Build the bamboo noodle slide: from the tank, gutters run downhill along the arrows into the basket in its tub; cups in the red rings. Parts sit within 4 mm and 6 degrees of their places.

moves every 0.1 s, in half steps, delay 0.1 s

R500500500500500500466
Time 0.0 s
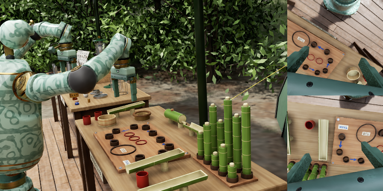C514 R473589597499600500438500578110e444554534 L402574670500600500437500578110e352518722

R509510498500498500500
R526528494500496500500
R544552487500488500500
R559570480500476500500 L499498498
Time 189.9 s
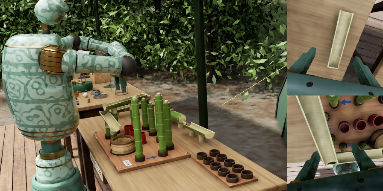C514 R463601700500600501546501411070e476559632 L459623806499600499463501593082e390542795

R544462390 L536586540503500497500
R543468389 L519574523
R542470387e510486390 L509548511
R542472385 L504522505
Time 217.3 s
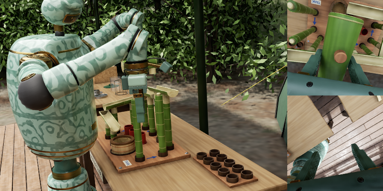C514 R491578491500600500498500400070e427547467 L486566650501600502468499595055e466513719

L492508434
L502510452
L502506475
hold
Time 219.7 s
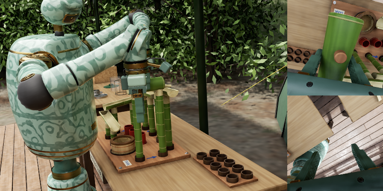C514 R490578491500600500498500400070e427547467 L493584618499600501467499594055e489512688

L501510502501500502500
L500510503504500502500
L498510501504500502500
L500508500504500502500
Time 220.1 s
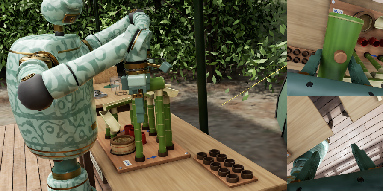C514 R490578491500600500498500400070e427548467 L493584618498600504467496594055e490511686

L501508502
hold
hold
L500508503500500500517
hold
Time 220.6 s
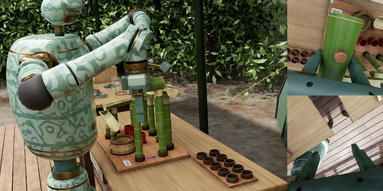C514 R490578491500600500498500400070e427548467 L493584618498600505467495594055e490511685

hold
hold
L498486501
L499462498
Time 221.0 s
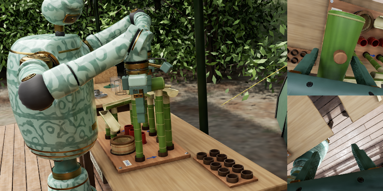C514 R491578491500600500498500400070e427548467 L493585618498600505467494594072e490511686

L501436502
L502412506e472460516
L509410529498500501528e466470534
L524422563e460484559
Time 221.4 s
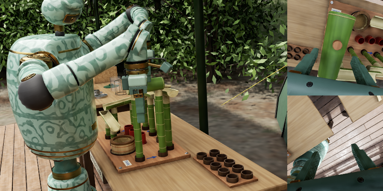C514 R491578490500600500498500400070e427547467 L494567620498600504467495594077e484504690

L537448591
L543472608
L541492612
L539506616
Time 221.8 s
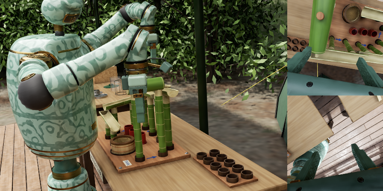C514 R491578491500600500498500400070e427547467 L502560639497600503467496594100e475507707

L537516617
L535522614
L535528614
L536532616
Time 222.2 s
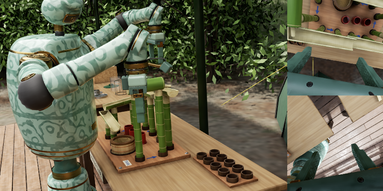C514 R491578491500600500498500400070e427547467 L509563663497600503467496594100e467518721

L536534616
L535536611
L534540607
L532542601
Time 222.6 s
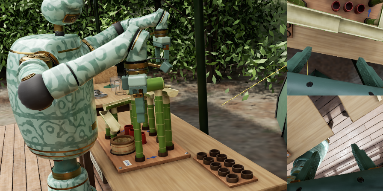C514 R491578491500600500498500400070e427547467 L518571690497600503467496594100e460528728

L528538586
L521530566
L513520544
L505510519
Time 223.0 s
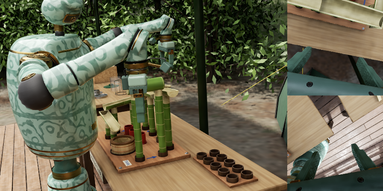C514 R491578491500600500498500400070e427547467 L523577704497600504467496594100e458533730

L501502504
hold
hold
hold
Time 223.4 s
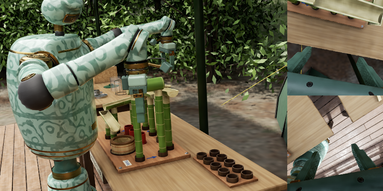C514 R491578491500600500498500400070e427547467 L523578705497600504467495594100e458533730

hold
hold
hold
hold
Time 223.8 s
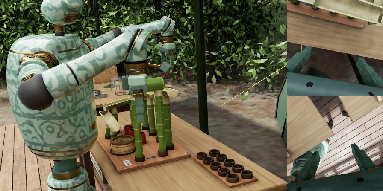C514 R491578491500600500498500400070e427547467 L523578705497600504467495594100e458533730

hold
hold
hold
hold
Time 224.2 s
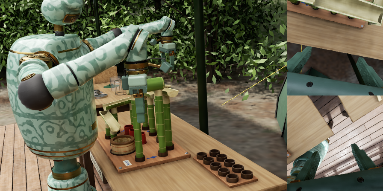C514 R491578491500600500498500400070e427547467 L523578705497600504467495594100e458533730

done
